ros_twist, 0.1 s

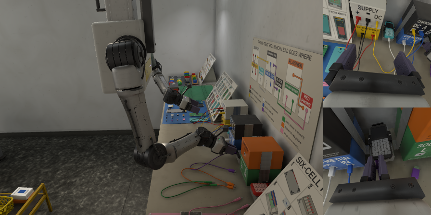R 470 -29 57, 89 -1 -45, -2 -100 0, 11. L 322 277 166, 90 -1 -44, -1 -100 0, 94. Base. Camera 219 -995 681, -8 93 -37, 100 6 -6

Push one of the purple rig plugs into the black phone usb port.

right_twist: {linear: {x: -0.053, y: 0.003, z: -0.021}, angular: {x: 0.02, y: 0.07, z: 0.01}}
right_gripper: {position: 0.000}
left_twist: {linear: {x: 0.000, y: 0.000, z: 0.000}, angular: {x: 0.00, y: 0.00, z: 0.00}}
left_gripper: {position: 0.094}
cmd_vel: {linear: {x: 0.000, y: 0.000}, angular: {z: 0.00}}
